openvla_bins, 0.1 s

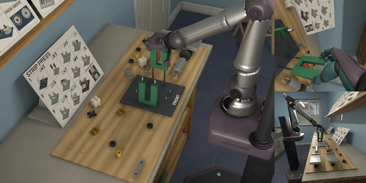R 102 -188 1727, 22 16 96, -94 -25 25, 78, tips 16 0 126, 21 89 126, 4 98 126, -13 89 122, -27 92 108. Base. Camera 1237, 0 -75 -66

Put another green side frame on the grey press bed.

128 132 132 128 128 128 169 128 128 128 128 128 128 128 128 128 128 129 128 128 128 128 128 128 128
